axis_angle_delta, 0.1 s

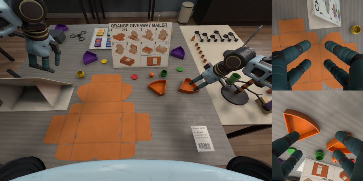R 485 -331 168, 23 14 -96, -50 86 0, 57, tips 18 -37 131, 19 36 131, -19 36 131, -19 -36 131. L 449 334 340, 2 35 -94, 100 -8 0, 21, tips 19 19 131, 19 -19 131, -19 -19 131, -19 19 131. Base. Head 0 57. Camera 125 -2 658, 54 0 -84, 0 -100 0

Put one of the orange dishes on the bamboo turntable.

right position: -0.1 0.0 0.1; rotation: -0.59 -0.80 -0.13 0.1; gripper: 5.6; thumb: 0.0 0.0 0.0; index: 0.0 0.1 0.0; middle: 0.0 0.0 0.0; ring: 0.0 0.0 -0.1
left position: -0.1 0.0 0.1; rotation: -0.87 -0.48 0.04 0.1; gripper: 2.2; thumb: 0.0 0.0 0.1; index: 0.0 0.0 0.0; middle: 0.0 0.0 0.0; ring: 0.0 0.0 0.0
base: 1.5 -1.9 0.9
head: -0.1 0.0
